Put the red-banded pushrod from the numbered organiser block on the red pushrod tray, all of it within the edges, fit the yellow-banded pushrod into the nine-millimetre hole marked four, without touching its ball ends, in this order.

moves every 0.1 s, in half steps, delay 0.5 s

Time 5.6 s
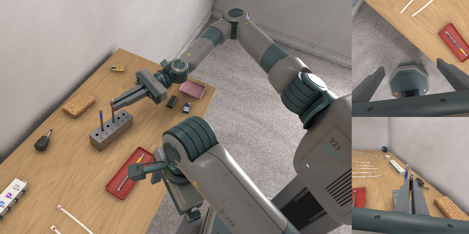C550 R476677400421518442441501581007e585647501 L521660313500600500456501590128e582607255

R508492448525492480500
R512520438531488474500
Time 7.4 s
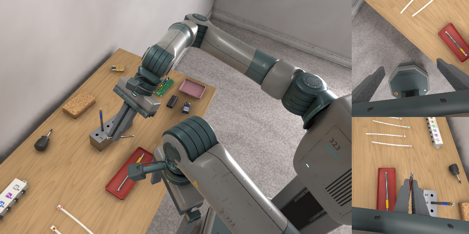C550 R481677368463585464423493564007e539641467 L521660313500600500456501590128e582607255

R515574472532490474500
R514584483530490475500
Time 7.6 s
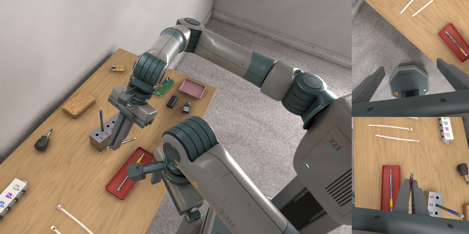C550 R482681363471592472421494560007e533640458 L521660313500600500456501590128e582607255

R510582494525492480500e481522430
R507568499518494485500e490518456
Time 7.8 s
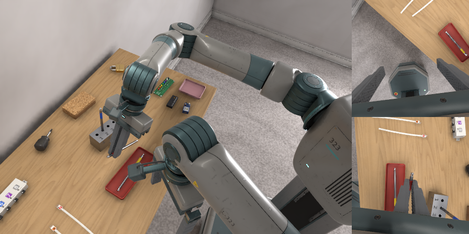C550 R483684358481596481418495557007e527640447 L521660313500600500456501590128e582607255

R504544500
hold
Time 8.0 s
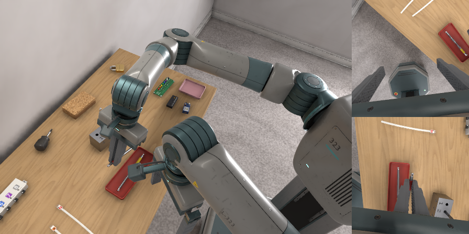C550 R484688355489599490416496555007e523640438 L521660313500600500456501590128e582607255

R504508500
R503500499502500501500
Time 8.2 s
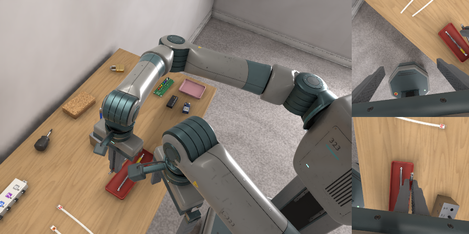C550 R485695353497600499414498552007e521642431 L521660313500600500456501590128e582607255

hold
hold
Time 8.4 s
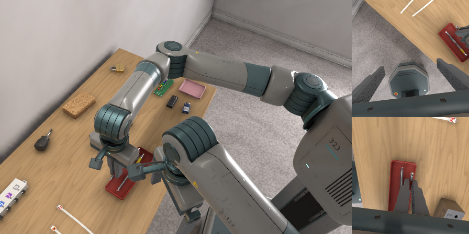C550 R486701353502600505413500550007e520643426 L521660313500600500456501590128e582607255

hold
hold
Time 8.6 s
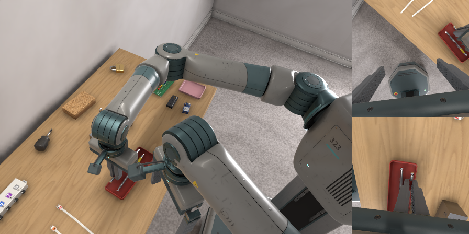C550 R486704353504600506413500549007e520644425 L521660313500600500456501590128e582607255

hold
R502500501
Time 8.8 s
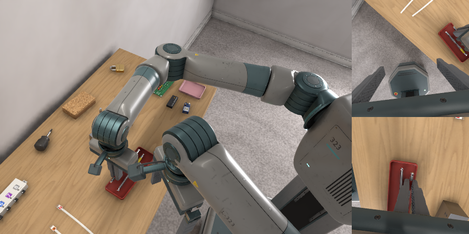C550 R486704353504600506413500549007e520644425 L521660313500600500456501590128e582607255

hold
hold
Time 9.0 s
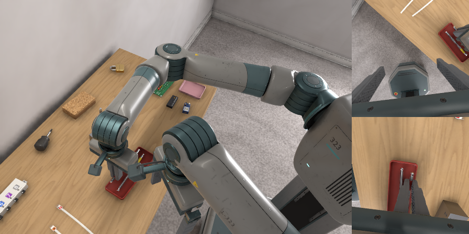C550 R486704353504600507413500549007e520644425 L521660313500600500456500590128e582607255

hold
R503506499
R503514499
R501520498501500498500
R500520500
R501514498
hold
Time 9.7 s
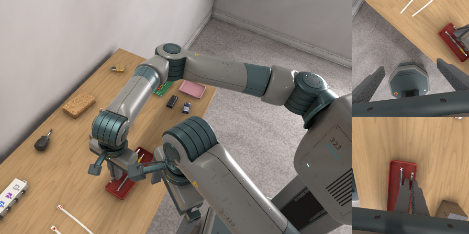C550 R486704353504600507413500549007e520644425 L521660313500600500456500590128e582607255

R503502499
hold
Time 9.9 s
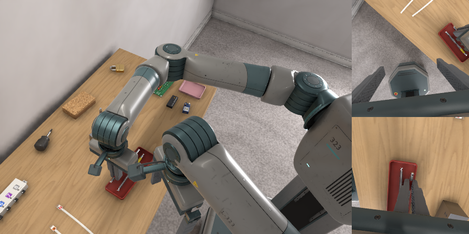C550 R486705353504600507413500550007e520645425 L521660313500600500456500590128e582607255

hold
R503500499499500502510
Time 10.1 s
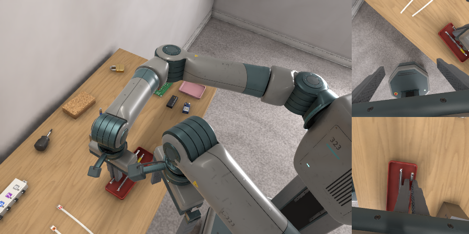C550 R486707353504600507413500549007e520645424 L521660313500600500456501590128e582607255

R503500499499500502509
hold
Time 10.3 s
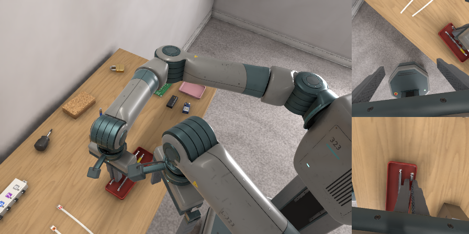C550 R486707353505600507413500549007e520646424 L521660313500600500456501590128e582607255

hold
R504498500495500502500
R510490503487498507500
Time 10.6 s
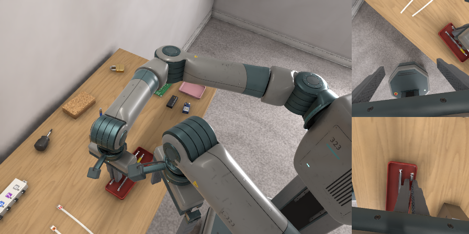C550 R486707353505600507413500549007e520646424 L521660313500600500456500590128e582607255

R515486506478498511500
R520486509472496514500
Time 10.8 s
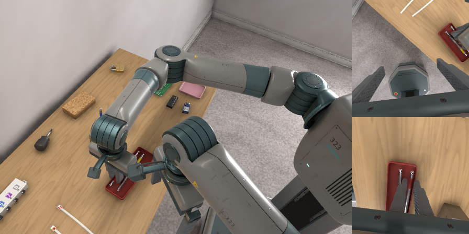C550 R486707353504600507413500549016e520646424 L521660313500600500456500590128e582607255

R523492508468498517500
R523496508465496517500
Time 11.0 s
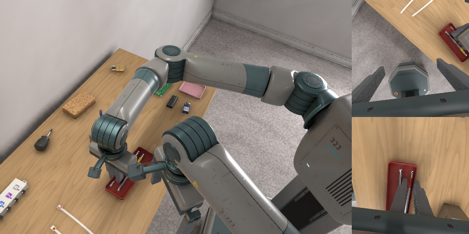C550 R486707353504600507413500549016e520646425 L521660313500600500456500590128e582607255

R524500506465498517500
R525500509463496518500
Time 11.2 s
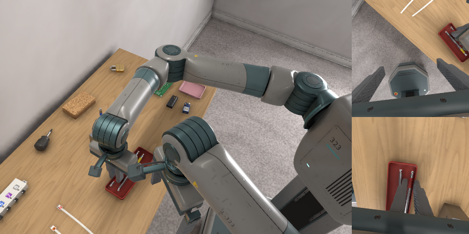C550 R486707353503600505413500549016e520646427 L521660313500600500456500590128e582607255

R525500509463496518500
R525500509463496518500
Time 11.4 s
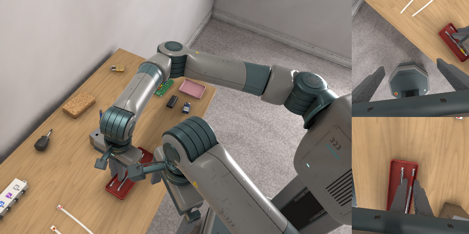C550 R487706354499600497413500549016e522646433 L521660313500600500456500590128e582607255

R523500508465496517500
R521500507472498514500
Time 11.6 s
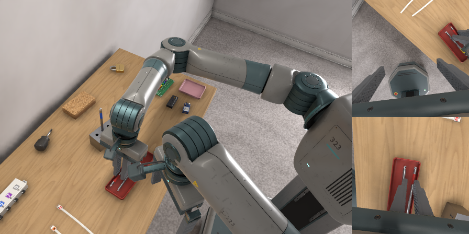C550 R489705354494599488412500548016e525648441 L521660313500600500456500590128e582607255

R516498504480498512500
R511498501
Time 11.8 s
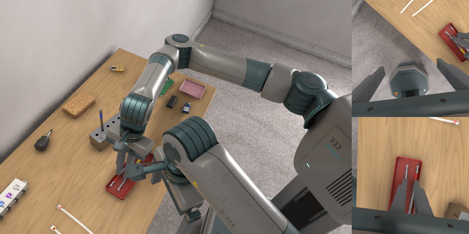C550 R491705355489597478412500547016e528649448 L521660313500600500456500590128e582607255

hold
R504502500498500499500
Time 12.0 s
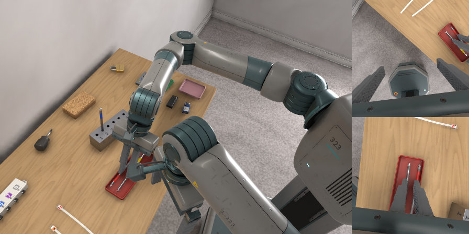C550 R492705356484593468411500546016e533651457 L521660313500600500456500590128e582607255

hold
hold
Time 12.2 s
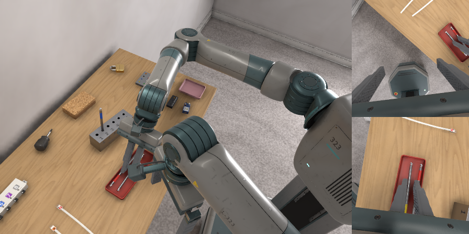C550 R494705357480589460411500545016e537652463 L521660313500600500456500590128e582607255

R503508499
R503516499
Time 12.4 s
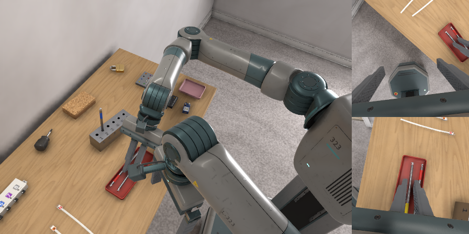C550 R495705357478587456411500545016e539652466 L521660313500600500456500590128e582607255

R504522497
R503522499
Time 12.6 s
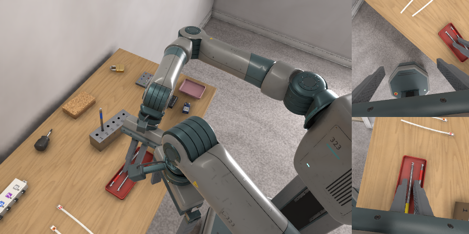C550 R495705357478587455411500545016e540652466 L521660313500600500456500590128e582607255

R503516499
hold
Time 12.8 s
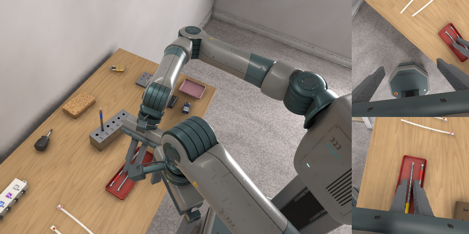C550 R495705357478587455411500545016e540652466 L521660313500600500456500590128e582607255

hold
hold
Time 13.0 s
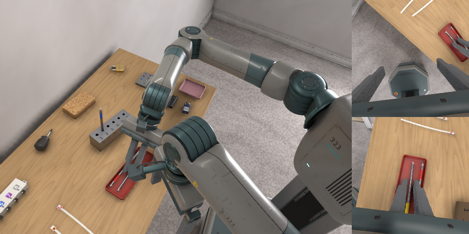C550 R495706357478587455411501545016e540652466 L521660313500600500456500590128e582607255

hold
R503502499499500502484
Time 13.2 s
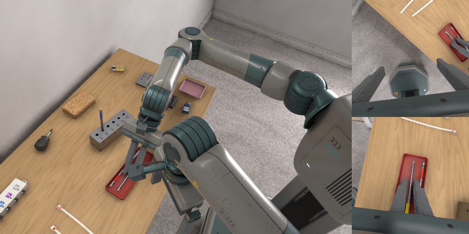C550 R495708357478587455411501545016e540653466 L521660313500600500456501590128e582607255

hold
hold
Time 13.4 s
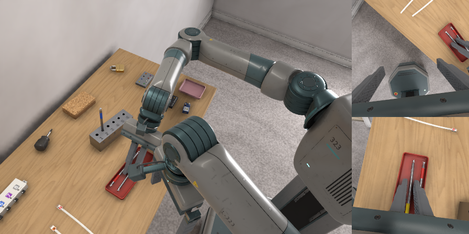C550 R495709357478587455411501545016e540654466 L521660313500600500456501590128e582607255

hold
R503498499502498501500
R502480501507494504500
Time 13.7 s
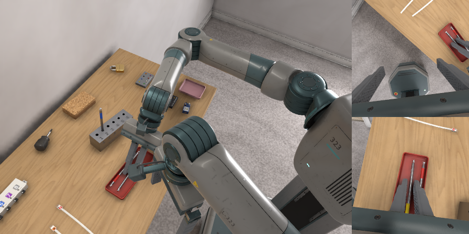C550 R495709357478587455411500545016e540654466 L521660313500600500456500590128e582607255

R501456503515486506500
R500432504524480511500
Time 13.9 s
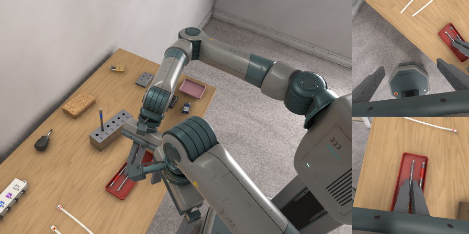C550 R495709357477586455411500545007e540654467 L521660313500600500456500590128e582607255

R499424511531474515500e468456462
R498430517534472517500
R495442525536470518500
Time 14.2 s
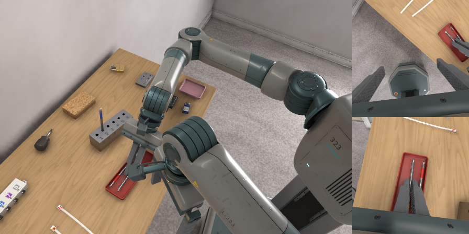C550 R495709357477586455411500545007e540654467 L521660313500600500456500590128e582607255

R492454530536468518500
R491466534536468518500
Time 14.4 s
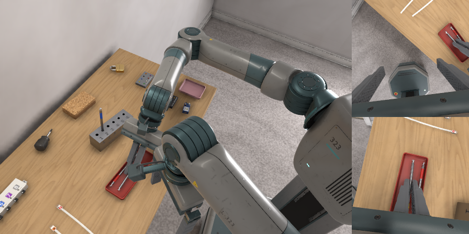C550 R495707357477587457409497542007e539653466 L521660313500600500456501590128e582607255

R489472537536470518500
R489478537536470518500
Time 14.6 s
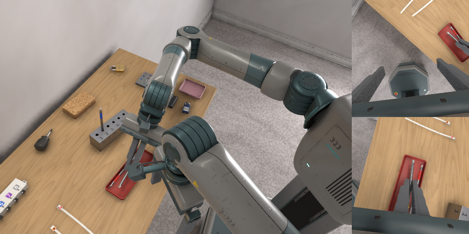C550 R495700358477590462407491535007e537650463 L521660313500600500456501590128e582607255

R489482540536470518500
R487484541536470518500
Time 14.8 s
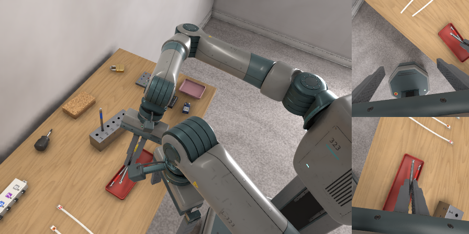C550 R494695360476592469405483526007e535646461 L521660313500600500456501590128e582607255

R487484541536470518500
R487482541536470518500
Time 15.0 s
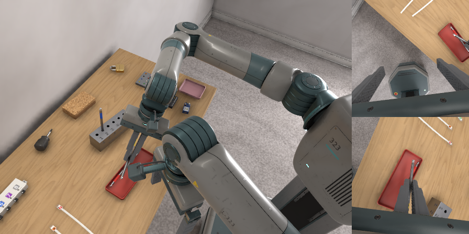C550 R494692363474594476404477515007e534644459 L521660313500600500456501590128e582607255

R487484541536468518500
R488484539534468517500
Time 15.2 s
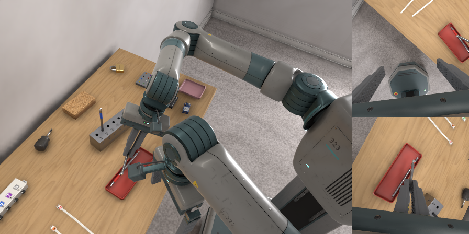C550 R492690366471594483404471504007e533642458 L521660313500600500456501590128e582607255

R486484538533470518500
R486484538535470519500
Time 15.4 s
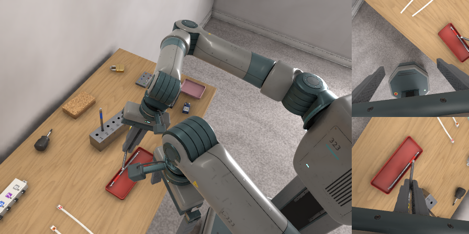C550 R491689369467594490406467493007e532641457 L521660313500600500456501590128e582607255

R485482540535470519500
R486480538536470518500
